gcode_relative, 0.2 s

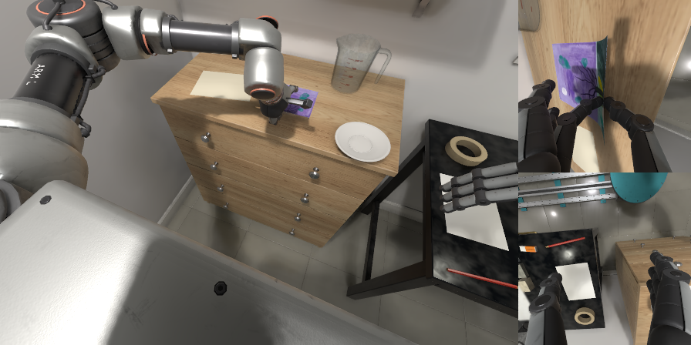R 420 -290 238, 0 0 -100, 0 100 0, 126, tips 0 -75 145, 23 74 147, 0 74 147, -23 74 147. L 612 174 148, 56 0 -83, -83 0 -56, 0, tips 0 7 147, 23 -78 145, 0 -9 148, -23 -78 145. Base. Camera 115 28 588, 51 22 -83, 39 -92 0

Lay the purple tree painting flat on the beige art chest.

T2 G91 G1 X0.0 Y0.0 Z0.0 A0.0 B0.0 C0.0 S1.9
T2 M100 (thumb) 0.0 22.4 3.9
T2 M100 (index) 0.0 -12.5 -6.6
T2 M100 (middle) 0.0 -23.5 5.5
T2 M100 (ring) 0.0 -12.5 -6.6
